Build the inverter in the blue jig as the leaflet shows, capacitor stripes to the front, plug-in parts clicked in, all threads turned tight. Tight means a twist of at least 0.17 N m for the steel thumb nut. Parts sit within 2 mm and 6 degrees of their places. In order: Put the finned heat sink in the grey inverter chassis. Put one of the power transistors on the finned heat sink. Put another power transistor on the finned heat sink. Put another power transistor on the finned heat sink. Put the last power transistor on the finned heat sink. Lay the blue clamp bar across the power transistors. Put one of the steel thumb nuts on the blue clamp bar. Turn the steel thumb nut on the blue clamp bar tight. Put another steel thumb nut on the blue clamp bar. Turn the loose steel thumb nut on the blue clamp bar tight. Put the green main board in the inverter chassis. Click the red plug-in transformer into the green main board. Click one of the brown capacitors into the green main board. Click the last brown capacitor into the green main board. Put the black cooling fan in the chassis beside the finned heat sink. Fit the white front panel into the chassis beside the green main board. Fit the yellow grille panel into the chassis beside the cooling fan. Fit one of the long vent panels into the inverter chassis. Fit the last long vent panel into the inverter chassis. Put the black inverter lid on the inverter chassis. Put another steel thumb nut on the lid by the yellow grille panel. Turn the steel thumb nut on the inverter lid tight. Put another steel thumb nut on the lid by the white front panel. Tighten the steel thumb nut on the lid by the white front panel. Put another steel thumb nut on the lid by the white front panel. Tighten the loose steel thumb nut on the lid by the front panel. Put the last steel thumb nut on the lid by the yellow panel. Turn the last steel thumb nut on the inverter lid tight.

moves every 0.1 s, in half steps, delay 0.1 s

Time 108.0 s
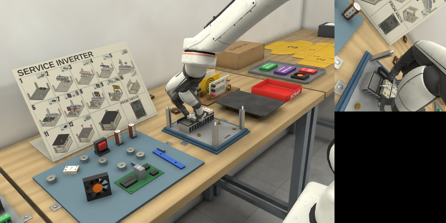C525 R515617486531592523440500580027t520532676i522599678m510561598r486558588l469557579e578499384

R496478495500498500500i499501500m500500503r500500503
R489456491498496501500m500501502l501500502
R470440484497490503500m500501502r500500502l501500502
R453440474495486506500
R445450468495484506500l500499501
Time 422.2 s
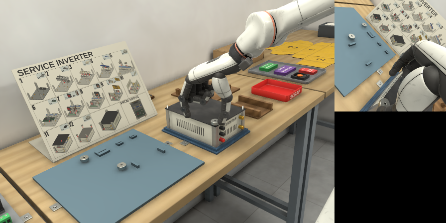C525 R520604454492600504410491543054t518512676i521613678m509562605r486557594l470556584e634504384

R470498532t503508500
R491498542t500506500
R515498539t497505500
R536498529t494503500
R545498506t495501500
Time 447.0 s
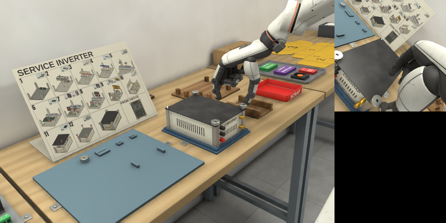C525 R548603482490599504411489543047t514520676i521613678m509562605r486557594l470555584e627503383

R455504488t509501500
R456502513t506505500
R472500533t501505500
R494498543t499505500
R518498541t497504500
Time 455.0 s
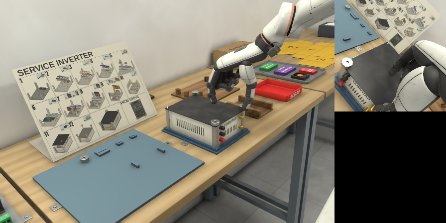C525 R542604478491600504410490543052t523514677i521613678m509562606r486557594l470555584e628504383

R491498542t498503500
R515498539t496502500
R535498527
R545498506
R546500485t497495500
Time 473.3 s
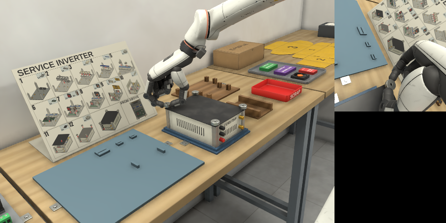C525 R495611490500600499401500514008t525545655i525585656m509564589r485561579l469560572e596511420

R502480499500516500500t500499500i500501500
R498468499502508501500t500498500i500502500
R490462495504502505500t500498500i500502500
R481472491503500510500t500493500i499508500m500498507r500499502l500499502
R472484489503500512500t498488502i498513500m500497510r500497509l501497507
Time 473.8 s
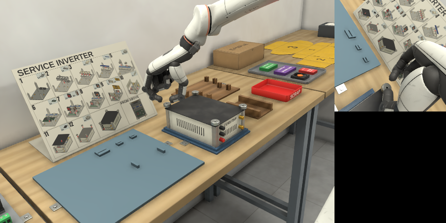C525 R494606489498600500404498528012t525543655i525587656m509564589r485561579l469560572e598509416

R465494487503500510500t494485510i496517509m500498512r500498507l501498505
R459498487502500508500t496486517i497518519m499500509l501498508
R455500496502500506500t499488519i499510519m499501506r501498505l501499506
R457498508t503493512
R470508525t502499506i500502504m500500502r500498504
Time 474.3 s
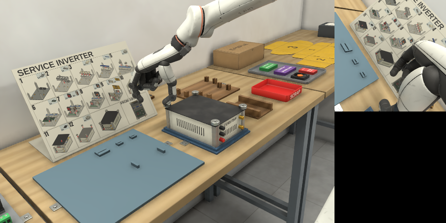C525 R483603487491600503404490528043t519523671i521611674m509562603r486558588l469556581e596510416

R484518540t503503502r500500503l500499502
R506520544t501506500
R529500535t503500500r500501502
R546492514t500498500l501500500
R547496491t499496500
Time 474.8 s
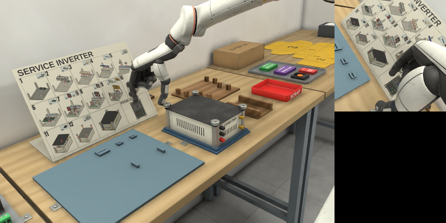C525 R481604496491600502404491527043t522523676i521613678m509562605r486557593l469555585e592514422

R537498469t499493500
R518502455t502491501
R494502452t505492501
R471504458t508496501
R459502481t508501500
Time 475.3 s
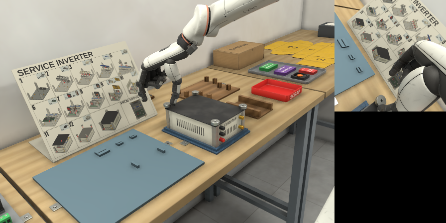C525 R487603490490599503404489527051t517515676i521613678m509562605r486557594l470555585e598510416

R456500504t505505500
R468500528t500504500
R486498539t497504500
R512496540
R531496535t495501500
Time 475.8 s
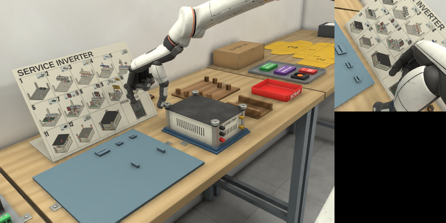C525 R478604492491600502404491528048t525519677i521613678m509562605r486557594l470555585e591513420

R544498516
R548500492
R537498471t499494500
R520500455t502493500
R494502452t505493501
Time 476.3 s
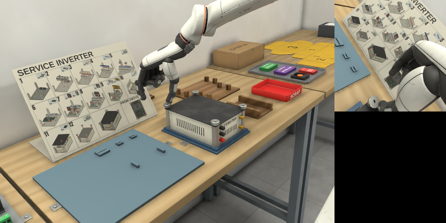C525 R487604494490599503404489527043t516524676i521613678m509562605r486557594l470555585e597511419

R473502458t508496501
R458502479t508501501
R455500503t506506500
R468500526t502505500
R487498541t500505500
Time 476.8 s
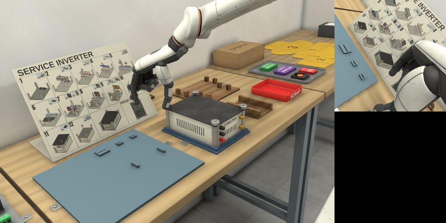C525 R480604488491600503404490527051t524515677i521613678m509562605r486557594l470555585e594511417

R510496543t497502500
R531496535t494502500
R544498514
R548498492t496495500
R539498470t498493500
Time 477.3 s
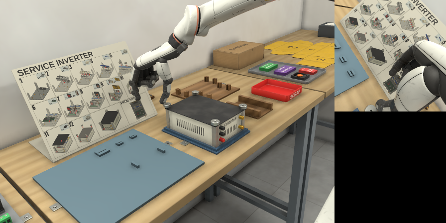C525 R483604497490599502404490528041t521525677i521613678m509562605r486557594l470555585e593513421

R520500455t501492500
R494502452t504493500
R471502458t506497500
R458502479t508501500
R455500503t506506500
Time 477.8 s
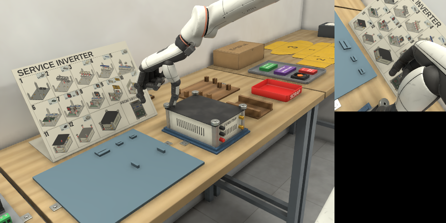C525 R485604488490599503404490527054t518512676i521613678m509562605r486557594l470555585e597510416

R468500526t503507500
R486498539t500506500
R510496543t498503500
R530496533
R544498514t497499501
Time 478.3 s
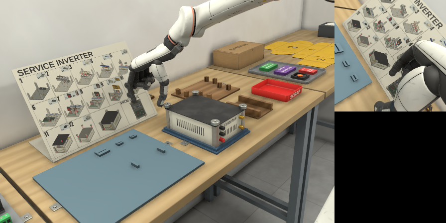C525 R479604494491600502404491527046t524521676i521613678m509562605r486557594l470555585e591514421

R548500492t496495501
R537500471t498492501
R520500453t501491501
R494502450t504492500
R471502458t507497500
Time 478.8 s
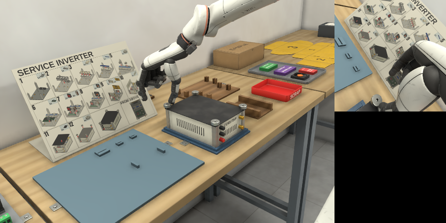C525 R488604492490599503404489527047t515519677i521613678m509562605r486557594l470555585e598510417

R459502481t507502500
R457500504t505506500
R468500526t502506500
R486498539t500506500
R510496543t498504500
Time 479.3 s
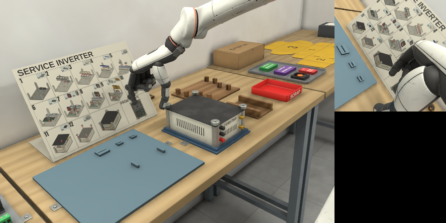C525 R479605490491600502404491528049t525517677i521613678m509562605r486557594l470555585e592512419

R530496533t496502500
R544498514t496499500
R548500492
R539500470t498492500
R520500455t501491501
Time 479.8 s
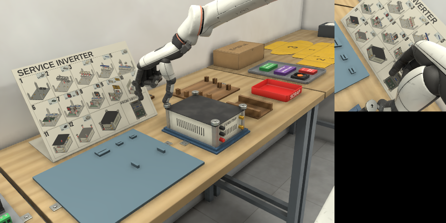C525 R485604496490599503404489528040t519526676i521613678m509562605r486557594l470555585e595512420

R494502452t504491501
R471502458t507496501
R458502479t508501500
R455500503t506505500
R468500526t502506500
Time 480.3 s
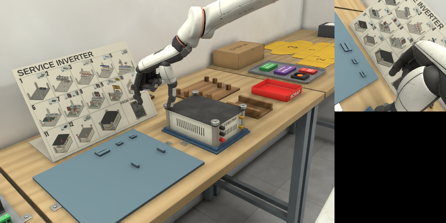C525 R483604487490600503404490527053t522513677i521613678m509562605r486557594l470555585e596510416

R486498539t500505500
R510498543t497504500
R531496535
R544498514t496500500
R547500491t495495500
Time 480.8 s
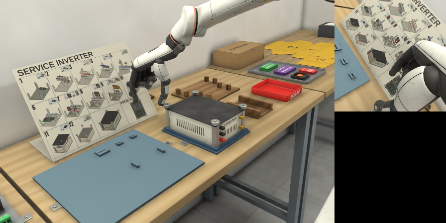C525 R481604496490600502404490528042t525525677i521613678m509562605r486557594l470555585e592514422

R539498470t498493500
R523500456t501491500
R509502466t504492500
Rt506496501
R501500496t505499501
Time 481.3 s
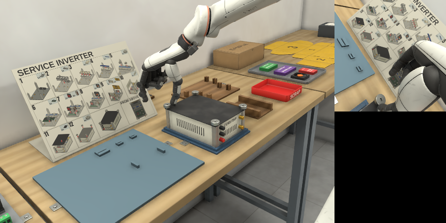C525 R488604491490599503404489527049t517517676i521613678m509562605r486557594l470555585e598510416

Rt503501501
Rt502502500
R502498499t500504500
R493498491
R479498477t498504500
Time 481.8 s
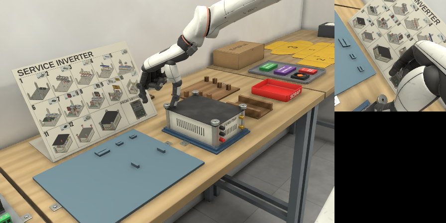C525 R488604490490599502404490527050t523516677i521613678m509562605r486557594l470555585e598510416

R464498477t499505500
R457498494t500507499
R461498517t500508499
R475498536t499507499
R498500542t499501500
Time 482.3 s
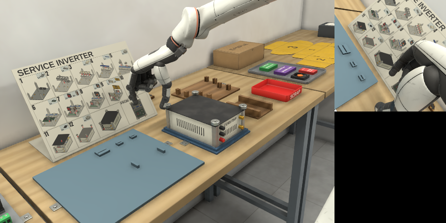C525 R479604489491600502404491528046t522521676i521613678m509562605r486557594l470555585e593512418

R521498538t500498501
R538496522
R547498503t500497500
R542500480t500496500
R528500461t501493500
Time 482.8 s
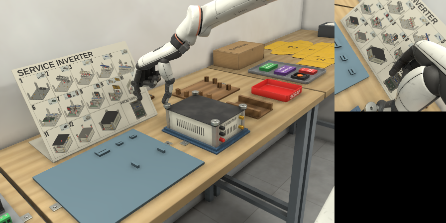C525 R484604496490599503404490527041t520525677i521613678m509562605r486557594l470555585e594512421

R507500452t504493501
R482502453t506494501
R464504469t508498501
R454504490t509503500
R458502514t506507500
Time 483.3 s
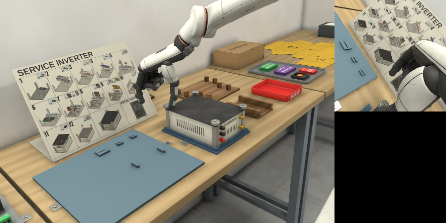C525 R484604487490600503404490527054t520512677i521613678m509562605r486557594l470555585e597510416

R476498534t501507500
R500498542t499504500
R522498540t496502500
R536496525t496500500
R547498503
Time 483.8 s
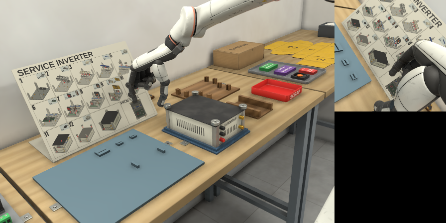C525 R480605495491600502404490528044t525523677i521613678m509562605r486557594l470555585e592514422

R544498481t496494500
R532500460t499491500
R517502460t502493500
R507502475t504495500
Rt504498500
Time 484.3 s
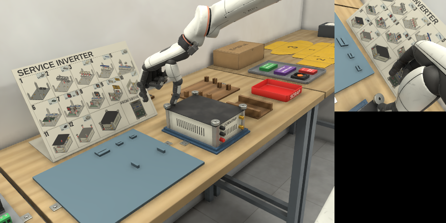C525 R489604491490599503404489527048t518518676i521613678m509562605r486557594l470555585e598510416

Rt501502500
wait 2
Rt500502500
R502496499
Rt500502500
hold
R501496498t500503500
hold
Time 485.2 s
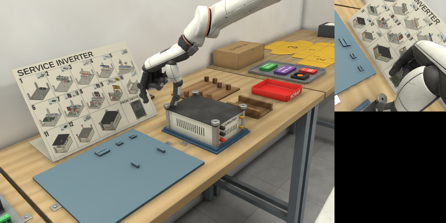C525 R489604490490599502404490527048t521519676i521613678m509562605r486557594l470555585e598510416

R502496499t500501500i500497495
R504490501i500492485
R506482500500496500500i502489479
R510486499499476498500i502490484
R514498498499454496500i502490492
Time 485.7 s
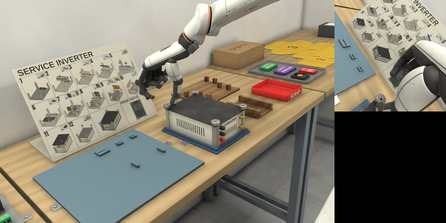C525 R489602490490599502404490526042t521519676i522604664m509562605r486557594l470555585e599509416

R514508498498438494500t500499500i501490498
R516512497500432492500t500506497i500499499m500500499l500500499
R516516497500436492500t500503496i500499500m500501500l500501500
R516518497498444494500t500506491i500497500m500500501l500501500
R510520497497468497500t501508484m500500501l500500501
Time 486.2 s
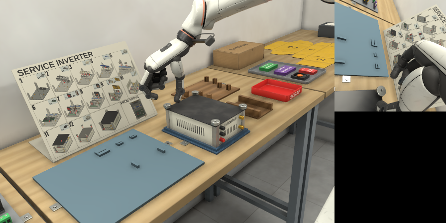C525 R493604490495600500404495473034t521524674i524595656m509562605r486557594l470555584e592516428

R504518499t502513482
R502516499t502511487
R502512499t502508495i500499500
Rt501505499
Rt501504500
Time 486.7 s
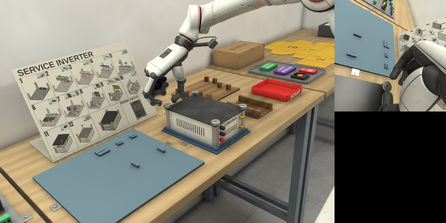C525 R494609489497600498409496459018t524538655i524591656m509562606r486557594l470555585e589520432

Rt500501499i500498499l501500499
Rt500503498i501495498m500500497r500500497l501500497
Rt500503500i500496500m500501500r499500500l501500500
Rt500504501i500496501m500500501r500500501
Rt500503501i500497501l500500501
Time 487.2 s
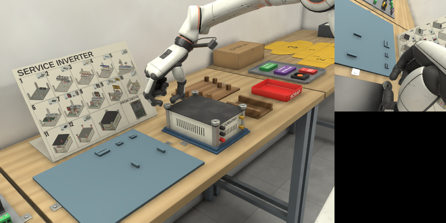C525 R494609489497600498409496460011t524543653i525588655m509562604r486557592l470555583e589520432

Rt500503500i501495500m500500501
Rt500503500i501495500
Rt500504500i501495500
Rt500499500i500495500
Rt500504498i500495497m500500499r500500499
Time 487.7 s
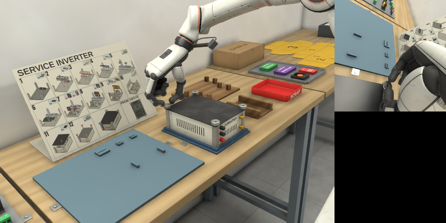C525 R494609489497600498409496460005t524546655i526583657m509561605r486557594l470555585e589520432

Rt501514493i502486492m500500496r500501496l500501497
Rt503524488i505479486m500499495r500500496l501500496
R504500499500504500500t503526487i505477485m500500495r500500496l501501496
R504500501500534500500t503527486i505475484m500500495r500500496l501501496
R506500500500564500500m500500495r500500496
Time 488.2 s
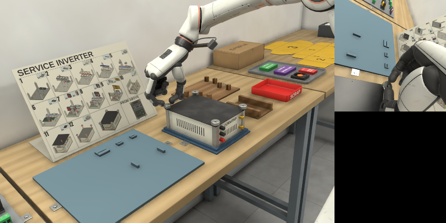C525 R494609489497600498407496464005t524546655i525583657m509561600r486557589l470556580e589519432

R506500500500574500500t504527486m500500496r500501496l500501497
R506500498502570499500m500500496r499501496l500501497
R505500496502562501500m500500496r499501496l500501497
R505500496502552501500
R505500496502546499500m500501497r500501497l500501497
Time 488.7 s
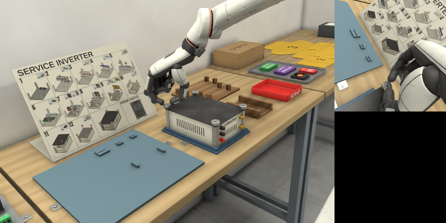C525 R495609490497600499403497525005t522546655i527583658m509561593r486558583l469558575e598510418

R505502496502542499500
R506502498502540499500
R504502499502538499500t508527486m500502498r500502498
R506502498502538499500
R506502498500536500500
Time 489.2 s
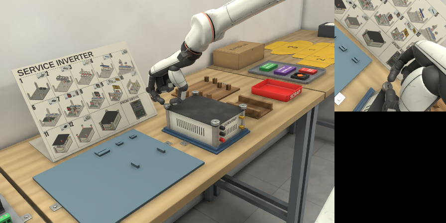C525 R495609490497600501419497559006t519546655i527583658m509563590r486560580l469559573e600508412

R504502499500534500500
R494494502502524501500t507524489i501489496r499501499l500500499
Rt507524489
Rt504497501i498506507m500498516r500497514l501496512
Rt505506497i499501502m500498514r500497513l502496511
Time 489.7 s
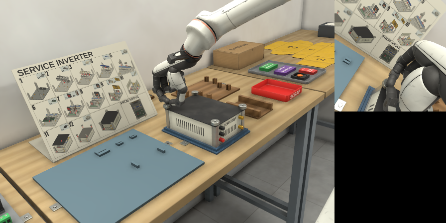C525 R497609489497600502433497574000t520552654i529567652m509564589r486561579l468559572e601507409

Rt506516492i501493496m500499508r500498507l501498506
Rt506526486i503483487m500500496r500501496l501501497
Ri503485489m500500495r500500496
Rt507528486i504483489m500500496r500501496l501501497
R500500500t506524489i503487492m500500496r500501496l501501497
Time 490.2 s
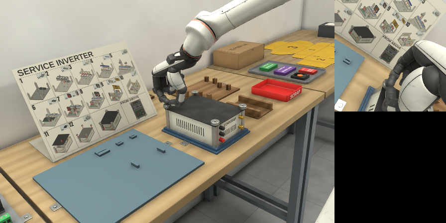C525 R497610489498600502433497574000t521551654i528567652m509562597r486558587l470556579e601507409

Rt505519492i502491494m500500496l501501497
Rt505513495i502495496m500500496r500501496l500501497
Rt504508497i501499498m500500496r500501496l500501497
Rt503503499i499504501m500501496l500501497
Rt502502500i497506503m500501496r499501497l500501498
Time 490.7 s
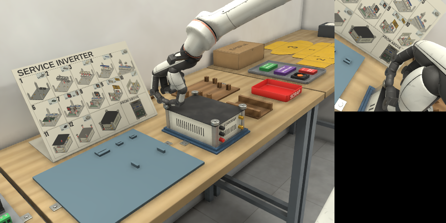C525 R497610489498600502433497574000t522552654i530567653m509562591r486559581l470558574e601507409

Rt503500499i499506502m500499500r499500500l501500500
Rt502495500i499513502m500499508r500497504l500500504
Rt502491500i498520502r500498509l501497510
Rt501490500i498520502m499500514l500498507
Rt501494500i498516502r500500505
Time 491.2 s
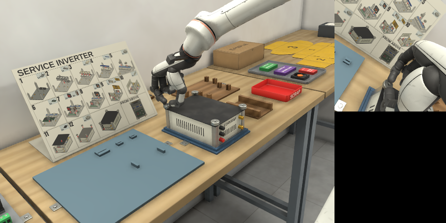C525 R496609489497600502433497574006t524546654i527583655m509562597r486557586l469557579e601507409

Rt500498500i497510502r500500503l500500502
Ri498501500r500500503l501500502
Ri499497500r500500503l501500502
R499498502t500501500i500495499r500500503l501500502
R495498504i500497500r500500503
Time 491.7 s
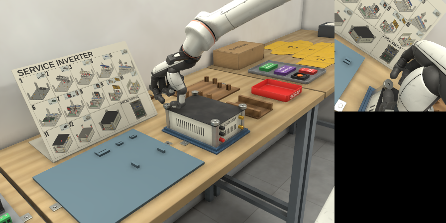C525 R496610489498600502433497574015t524542654i525593657m508561605r486557592l470556583e601507409

R495498504499502498500l500499502
hold
hold
Ri500498499
Rt500503500i500495500
hold
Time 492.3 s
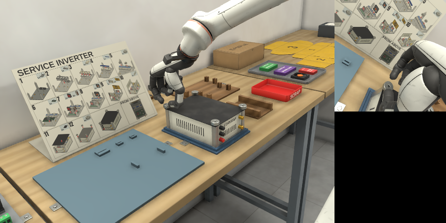C525 R495610490499600502433498575013t524543654i525591657m508561605r486557594l469555585e599508410

Rt500504500i500495500
Rt500498500i501494500
Rt500498500i501494500
Ri501494500
Ri500494499
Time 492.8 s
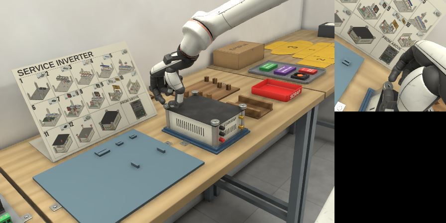C525 R495610490499600502433498575009t524543655i526584657m509561605r486557594l469555585e599508410

Ri500497499
Rt501506498i501496497m500501500r500500499l501500499
Rm500501498r500500497l501501498
Ri501496498m500501497l501501497
Rt500506499i500494498m500500497r500501497l500501497
R501498498500512500500m500500497r500501497
R503498497500530500500t501507498i501493497l500500498
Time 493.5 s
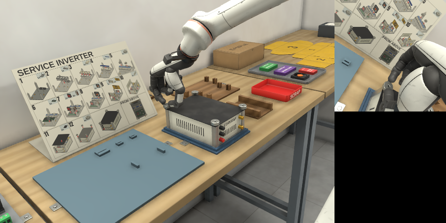C525 R495610490499600502433498575007t524544654i526582657m509562602r486557591l470556582e599508410

R505500496501540502500
R506500498501542502500
R505498496502548499500t503508497i502491496m500500498r500500499l500500499
R505498494501566498500
R503498495499578498500t503509496i502490494r500500498l500500499
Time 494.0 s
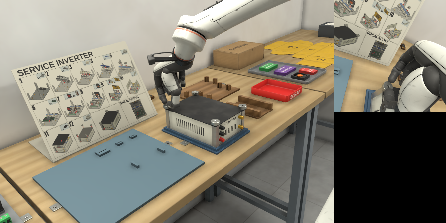C525 R496610490498600503464497593006t523545655i526582658m509562600r486558589l470556580e596508409

R501500496499554498500
R501500496501520498500t504510496i501488494m500500499l501501499
Rt505511496i501488494
hold
R501500498500504500500t505512495i502487493m500500499r499501499l500500499
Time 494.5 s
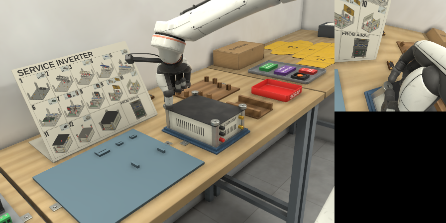C525 R496609490500600504502496600006t521545655i526582657m509562598r486558587l470557579e588512410

R501500498500532500500
R501500496498566501500t506513494i503486492m500500498r500501498l500500499
R498500494500568500500
R496500495499540498500t507515494i503486492l501500499
hold
